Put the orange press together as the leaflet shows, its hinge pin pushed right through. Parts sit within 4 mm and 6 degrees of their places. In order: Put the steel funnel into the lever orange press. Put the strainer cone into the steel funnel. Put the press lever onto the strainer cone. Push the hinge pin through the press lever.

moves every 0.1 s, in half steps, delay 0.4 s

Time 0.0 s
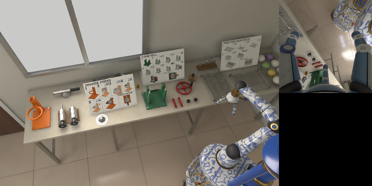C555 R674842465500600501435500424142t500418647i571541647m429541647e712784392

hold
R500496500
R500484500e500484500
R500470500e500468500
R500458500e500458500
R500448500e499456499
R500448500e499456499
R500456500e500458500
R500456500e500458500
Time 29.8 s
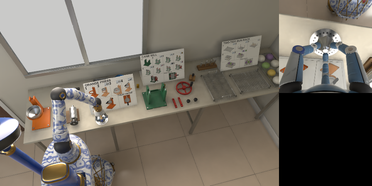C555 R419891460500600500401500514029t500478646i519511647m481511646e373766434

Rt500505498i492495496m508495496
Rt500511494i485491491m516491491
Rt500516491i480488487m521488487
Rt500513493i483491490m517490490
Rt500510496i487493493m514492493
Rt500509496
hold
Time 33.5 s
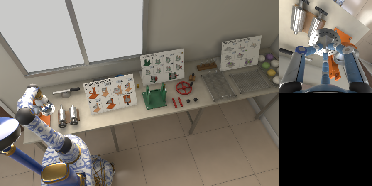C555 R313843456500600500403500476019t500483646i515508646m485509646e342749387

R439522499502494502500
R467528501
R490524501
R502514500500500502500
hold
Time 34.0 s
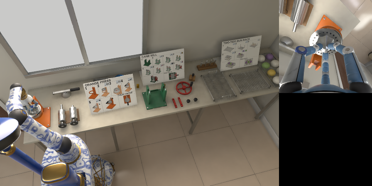C555 R289843455500600500405500468019t500483646i515508646m485509646e329756388

hold
hold
hold
R500502498i481491489m519488488
R500506498
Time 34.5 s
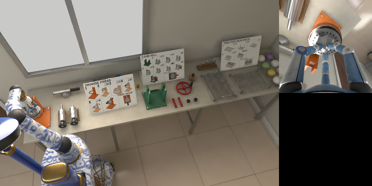C555 R288847455499600500405499468019t500483646i515508646m485509646e327757389

R500508498
R502510498
R502512500
R500510500
R500510500
R500510500
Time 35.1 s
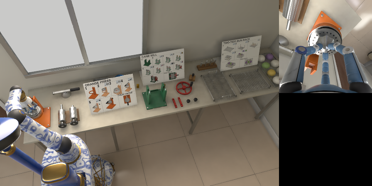C555 R288849454499600500405499468019t500483646i515508646m485509646e327757389

R500510500
R500510500
R500510500
R500510500
R500498500
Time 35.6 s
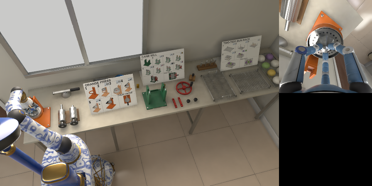C555 R288852455499600500405499468019t500483646i515508646m485509646e326758389

R500498500
hold
hold
hold
hold
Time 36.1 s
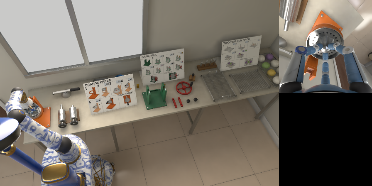C555 R288853455499600500405499468019t500483646i514508646m485509646e326758389

Rt500510495i487493493m514492492
Rt500503499i496498498m504497498
Rt500499500i501500500m499500500
Rt500499500i501501500m499501500
Rt500498500i501501500m499501500
Rt500498500i502501500m498501500
Rt500494500i506503500m495503500
Ri506503500
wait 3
Ri500501500
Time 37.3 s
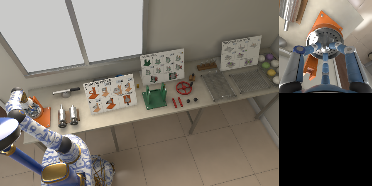C555 R288853455499600500405499468032t500476646i520511646m479512646e326758389

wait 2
R502490500t500495500i504502500m497502500
R502476500t500490500i509505500m492505500
R502456500t500489500i509505500m491505500
R503440507500498500500
R513426522500496502500
R526426542499494504500
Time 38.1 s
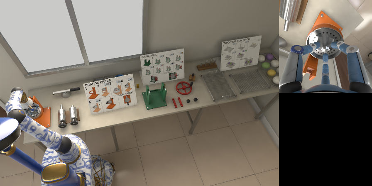C555 R288851455499600500405499468039t500472646i524514646m476514647e327758389

R539452564499490506500e512500532
R549486582499486508500
R552514588499486508500
R554526589501486508500
R552532586501486508500
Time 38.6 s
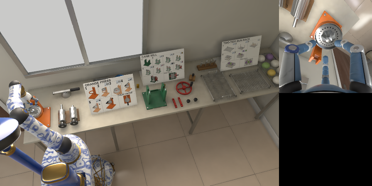C555 R292834461496600500407497464058t500463646i532518646m468518647e333755392

R552532586501486508500
R552532586503488508500
R552532586503488510500e512540572
R552532586501486510500
R552534586501486508500
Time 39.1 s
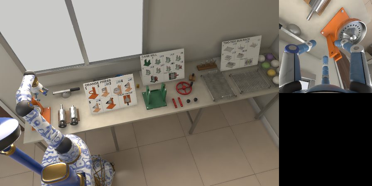C555 R305839484490599498413490452058t500463646i532518646m468518647e334761411

R552534586503486508500
R552534586503486508500
R551542584501488508500
R547554579501490508500
R537570566503490508500
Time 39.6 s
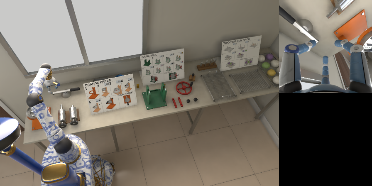C555 R319848507482598496421483441058t500463646i532518646m468518647e340775432

R529580551503492507500
R518580533501496504500
R508570517
R501550508
R500530502502500500500
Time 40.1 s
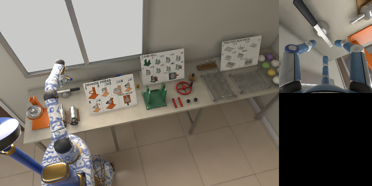C555 R331860526477597494428479434058t500463646i532518646m468518647e351793449

R500516500
hold
hold
hold
hold
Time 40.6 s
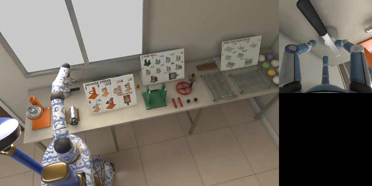C555 R333876531475597494430478432058t500463646i532518646m468518647e354805454

R500508500t500504500i496498500m504498500
R498516498500498500500
R498530498m504498500
R498538498t500504500i496498500m504497500
R498534498i496498500m504497500e490516503
R500524500t500504500i496498500m504497500
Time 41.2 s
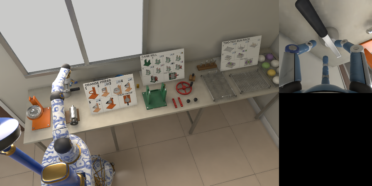C555 R333878531475597494430478432055t500465646i530518646m470518647e354805454

Rt500504500i497498500m504498500
Ri501500500m504498500
R500500500t500504501i501500500m504498500
Rt500503501m504498500
Rt500504500m504498500
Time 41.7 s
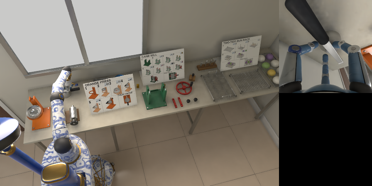C555 R333886530475597494431478431042t500471646i525515647m476514647e353808454

Rt500505500m504498500
Rt500505500m504498500
Rt500505500m504498500
Rt500505500m504497500
Rt500505500m504497500
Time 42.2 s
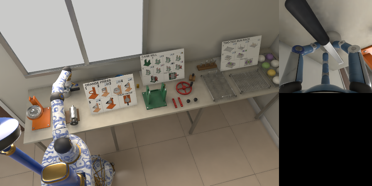C555 R333886530475597494431478431035t500476647i526515647m481511647e353808454

Rt500505500m504497500
Rt500505500m505498500
Rt500505500m505498500
Rt500505500m505498500
Rt500505500m505497500
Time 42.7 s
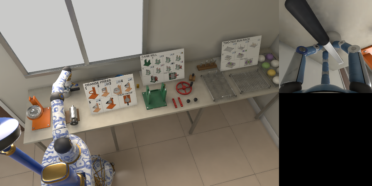C555 R333886530475597494431478431025t500484647i526515647m487507647e353808454

Rt500506500m500500499
Rt500506499
Rt500505497i494496498m507496496
Rt500512492i482489492m518490489
Rt500518487i473484486m526485481
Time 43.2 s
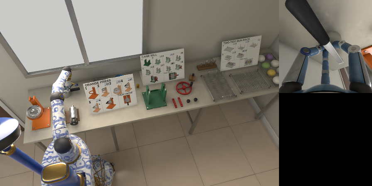C555 R333886530475597494431478431017t500491647i527516647m492504647e353808454

Rt500515491i478487490m520489486
Ri479488491
hold
hold
hold
R500496500
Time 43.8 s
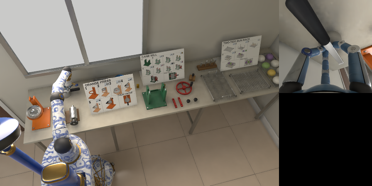C555 R333886530475597494431478431012t500494646i525515646m495503645e353808454

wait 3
R500488500
R500478500
R500460498
R501442496t500515490i478488489m521489485
R499424492500504500500t500517489i475486487m523487483
R494412485500508500500t500519487i472484485m525486480
R488402474500514502500t500520486i471484483m526485478
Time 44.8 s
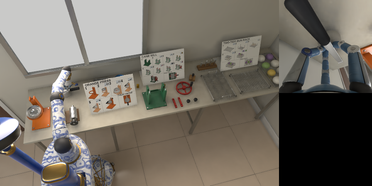C555 R333883530475597494431478431012t500494646i525514646m495503645e353806454

R483398463498520502500i471484484
R479402451498526500500e468410439
R472410439498532500500e462410426
R467422433498536502500i472484484
R468434429498536502500
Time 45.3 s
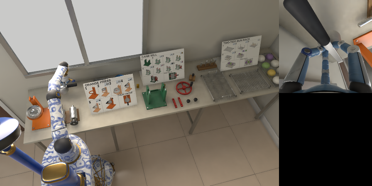C555 R331861526474596496426477437011t500494645i525514646m495502645e350788446

R468444429498538500500
R466448428498538500500
R466450430498538500500
R467452431498538500500
R466452430498538500500
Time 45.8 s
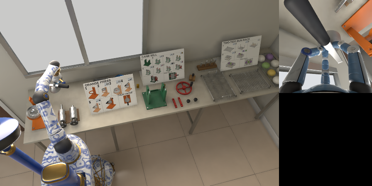C555 R323841510473596504410476463011t500494645i525514646m495502645e343766424

R466452428500538502500e506462418
R466452430500538502500
R466454430498538500500
R467454431498538500500
R467454431498538500500
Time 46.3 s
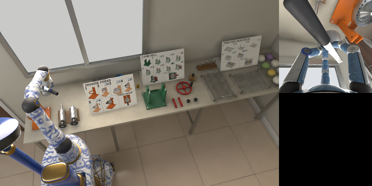C555 R314828491475596514403475496011t500494645i525514646m495502645e343752401

R466458430498536502500
R465466432498536502500
R465478432500538500500
R466494430500538500500e521492469
R465520432498538502500e508496473
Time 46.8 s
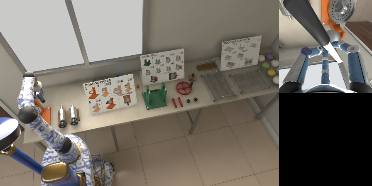C555 R306817475480596521407474527011t500494645i525514646m495502645e349746387

R469548437498534502500
R478570454498526500500
R486578470500516500500
R494572485500508502500
R499558494
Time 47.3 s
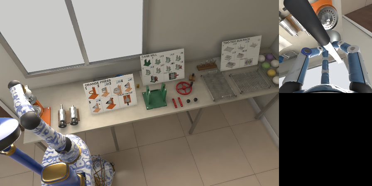C555 R296816455487596527424473560011t500494645i525514646m495502645e356743376

R500538498
R500522498500500500500
R502508498
hold
hold
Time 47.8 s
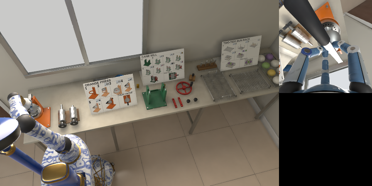C555 R293835449490596528431473568011t500494645i525514646m495502645e348746374

R500498500
hold
hold
hold
R500500500502500500500
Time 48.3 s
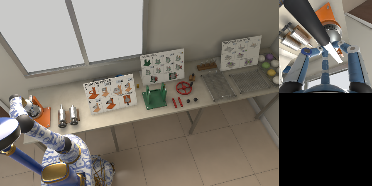C555 R294837449490596528431473568011t500494645i525514646m495502645e348746374

R498504500504500503500
R498504498504498503500
R498504498504498501500
R500508498
R500512498
R496510499
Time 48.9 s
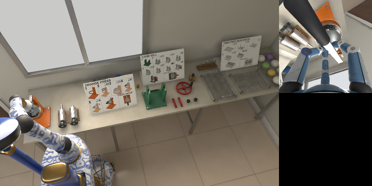C555 R293838449489595529431472567011t500494645i525514646m495502645e348746374

R492506499
R494506497
R502512498
R506516501
R504514503
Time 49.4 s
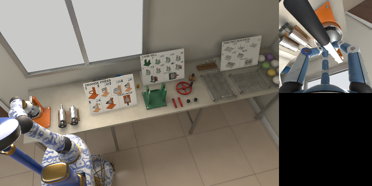C555 R292841449490595530431471566011t500494645i525514646m495502645e346746373

R502512500
R502508500
R500506500
hold
R500500498
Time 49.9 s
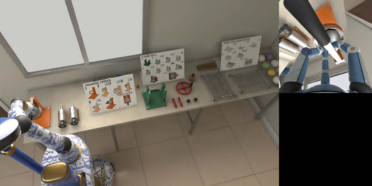C555 R293845449490595530431471566011t500494645i525514646m495502645e344747374

hold
Rt500520487
hold
hold
R500498500
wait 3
R500500500t500513493i482490492m517491488
Rt500502499i497498499m503498498
Rt500499500i501500500m499500500
Rt500498499i501501500m498501500
Rt500498499i501501500m498502500
Rt500497500i501501500m498502500
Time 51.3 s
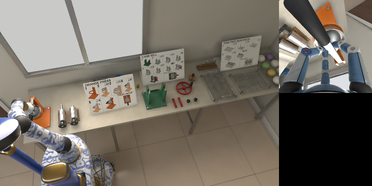C555 R293846449489595530431471566014t500492646i526515647m494503646e343747374

Rt500488500i506503499m491507500
Rt500480501i511506500m483511501
Rt500481501i512507500m482511501
Ri508504501
Ri502501500
Ri498499500
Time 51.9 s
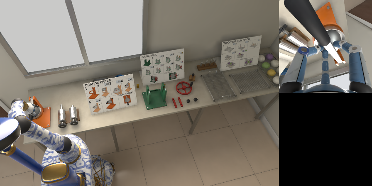C555 R293846449489595530431471566033t500480646i531518646m486508646e343747374

Ri497498500
Ri496498500
Ri496498500
Ri496498500
Ri495497500
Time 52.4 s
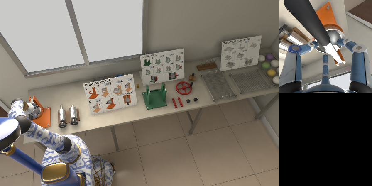C555 R293846449489595530431471566055t500468647i537521647m473516647e343747374

Ri495497500
Ri495497500
hold
hold
R500502500
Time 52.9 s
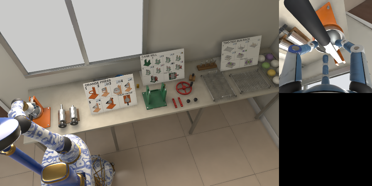C555 R293846449489595530431471566051t500468647i531518647m472516647e343747374

hold
hold
R500488500
R502476500
R504456503
R508440511498502500500
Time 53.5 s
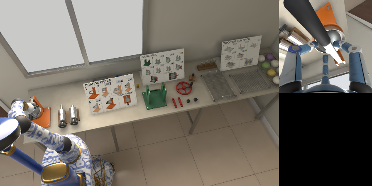C555 R292847449489595530431471566048t500468647i528516647m472516647e343747374

R531442537490504497500
R554458562483506493500
R568472576479506493500
R576480577481506493500
R580484576485506494500e467518550
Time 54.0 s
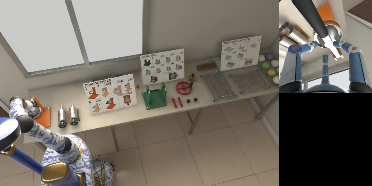C555 R294836450490595529431472567048t500468647i528516647m472516647e349745376

R581486572487508492500
R583486570489506492500
R587484567493506493500
R590484563495506493500
R588484561497504492500
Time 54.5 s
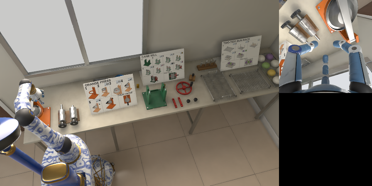C555 R312830468496599514434487574048t500468647i528516647m472516647e343748386

R591486559501504490500e497520548
R593486556503504490500e502518545
R596484550505504493500e510512542
R596484548507504493500
R596486546507502491500
